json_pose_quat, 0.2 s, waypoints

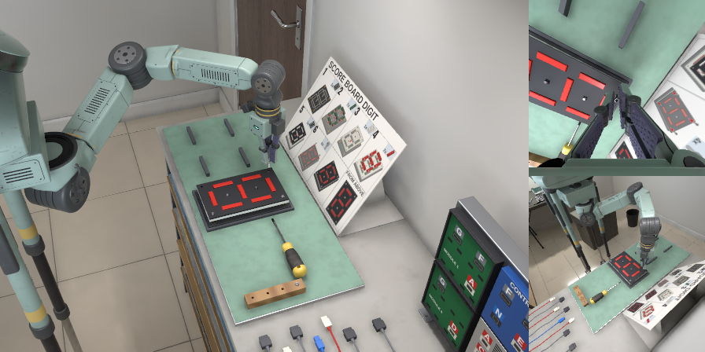R 755 34 104, 0 0 -100, 89 45 0, 8. Base. Camera 333 -1082 1115, 26 69 -67, 94 -34 0
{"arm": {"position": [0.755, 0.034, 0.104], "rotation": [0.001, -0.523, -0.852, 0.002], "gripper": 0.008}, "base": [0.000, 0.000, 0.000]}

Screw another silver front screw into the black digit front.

{"arm": {"position": [0.757, 0.040, 0.088], "rotation": [-0.001, -0.507, -0.862, -0.001], "gripper": 0.000}}
